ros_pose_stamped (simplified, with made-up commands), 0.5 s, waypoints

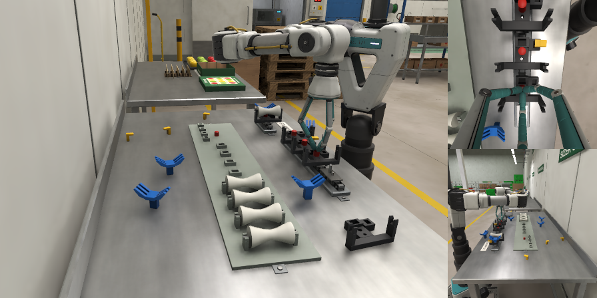R 413 61 73, 0 0 -100, -44 90 0, 2, tips 0 -7 199, 7 4 200, -6 4 199. Base. Camera 1279 548 438, -66 -66 -37, -71 70 2
pose: {position: {x: 0.4134, y: 0.0609, z: 0.0726}, orientation: {x: -0.224, y: 0.974, z: 0.000, w: 0.000}}
gripper: {position: 0.0019}
thumb: {thumb_x: 0.0000, thumb_y: -0.0066, thumb_z: 0.1992}
index: {index_x: 0.0065, index_y: 0.0042, index_z: 0.1997}
middle: {middle_x: -0.0063, middle_y: 0.0043, middle_z: 0.1992}
base: {forward: 0.0000, left: 0.0000, turn_left: 0.000}

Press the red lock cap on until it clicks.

pose: {position: {x: 0.4177, y: 0.0578, z: 0.0865}, orientation: {x: -0.227, y: 0.974, z: 0.001, w: -0.001}}
gripper: {position: 0.0003}
thumb: {thumb_x: 0.0000, thumb_y: -0.0061, thumb_z: 0.2000}
index: {index_x: 0.0065, index_y: 0.0039, index_z: 0.2000}
middle: {middle_x: -0.0061, middle_y: 0.0037, middle_z: 0.1994}
base: {forward: 0.0004, left: -0.0001, turn_left: 0.000}
